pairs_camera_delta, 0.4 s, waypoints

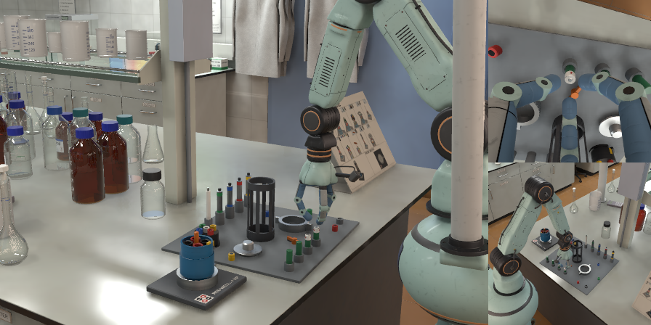R 184 136 1584, 0 96 27, -76 17 -62, 24, tips 0 -20 146, 18 10 146, -18 10 146. Base. Camera 1446, 1 -96 -27

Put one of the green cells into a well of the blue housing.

position x=-1 y=+26 z=+7 rotation rx=+0.1 ry=+0.1 rz=+0.0 index index_x=+0 index_y=+0 index_z=+0 middle middle_x=+0 middle_y=+0 middle_z=+0 | base forward=+0 left=+0 turn_left=+0.0
